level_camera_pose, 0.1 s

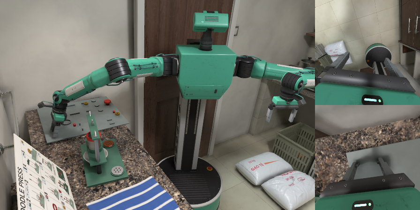R -541 776 1099, -30 94 -17, -49 0 87, 68. L 639 625 1044, 0 100 0, -100 0 -7, 110. Base. Camera 814, 2 47 88, 100 -3 0
R365694525470594483451500587068 L660656511500600500400500493110 B500500500

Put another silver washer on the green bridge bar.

R369694526469594484454499589058
